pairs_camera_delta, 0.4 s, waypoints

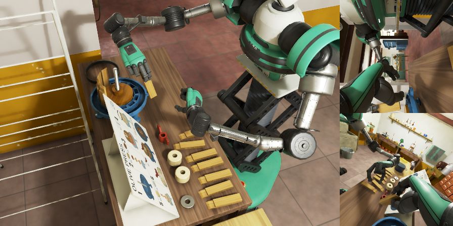R -91 -137 1172, 26 73 63, 43 49 -76, 10, tips 14 34 124, 24 58 126, 7 59 126, -10 43 56, -22 42 51. L 43 -45 1205, -61 -5 79, -51 79 -35, 38, tips 15 -20 124, 24 -73 126, 7 -74 126, -10 -40 66, -21 -39 59. Base. Camera 1018, 2 -67 -74

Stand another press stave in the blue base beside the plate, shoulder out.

R: position x=-95 y=+20 z=-8 rotation rx=+7.8 ry=+11.0 rz=+26.5 grip=-10 thumb thumb_x=+1 thumb_y=+10 thumb_z=-3 index index_x=-1 index_y=-6 index_z=-2 middle middle_x=+0 middle_y=-4 middle_z=-2 ring ring_x=+0 ring_y=+0 ring_z=+0 little little_x=+0 little_y=+0 little_z=+0 | L: position x=+35 y=+39 z=+27 rotation rx=-8.1 ry=+4.7 rz=-27.5 grip=+1 thumb thumb_x=+0 thumb_y=+0 thumb_z=+0 index index_x=+0 index_y=+0 index_z=+0 middle middle_x=+0 middle_y=+0 middle_z=+0 ring ring_x=+0 ring_y=-1 ring_z=+0 little little_x=-1 little_y=+0 little_z=+0 | base forward=+0 left=+0 turn_left=+0.0
